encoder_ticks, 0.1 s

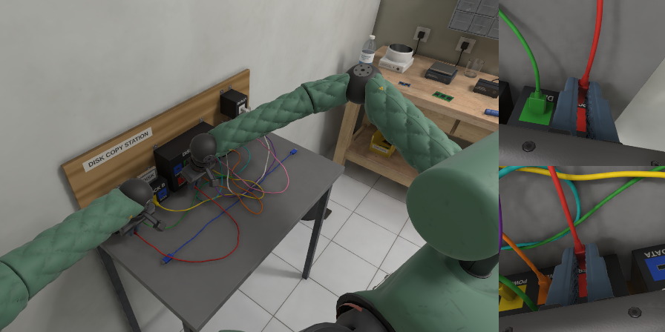R joints 102 12 -112 94 -99 61 -115, 812 159 49, 32 12 -94, -35 94 0, 10. L joints 109 65 -121 119 -111 69 -100, 721 393 44, 32 12 -94, -36 93 0, 10. Torso joints 589. Camera -11 442 875, 64 -40 -65, -50 -86 3
3204,2188,777,3116,920,2736,741,10,3288,2789,669,3405,787,2834,906,10,589

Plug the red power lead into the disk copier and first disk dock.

3204,2189,777,3117,920,2736,742,0,3288,2787,670,3405,787,2834,908,0,589
